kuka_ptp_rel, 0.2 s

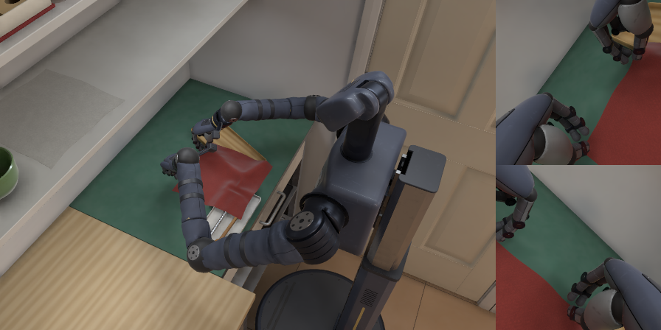R joints 47 36 -52 97 35 -73 39, 609 -173 862, 1 1 -100, 99 13 1, 4, tips 15 38 124, 24 56 126, 6 56 126, -10 40 66, -21 38 60. L joints 53 14 -57 84 35 -71 27, 610 -11 860, 0 0 -100, -88 48 0, 4, tips 15 -37 124, 24 -57 126, 6 -56 125, -10 -40 66, -22 -39 59. Torso joints 677. Base. Camera -45 845 2105, 28 -61 -74, -90 -44 2

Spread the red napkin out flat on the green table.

R: PTP_REL {A1 0.04, A2 -0.17, A3 -0.04, A4 -0.21, A5 0.10, A6 0.20, A7 -0.23}
R: GRIP(3.4)
SET_base({forward 0.0, left 0.0, turn_left -0.69})
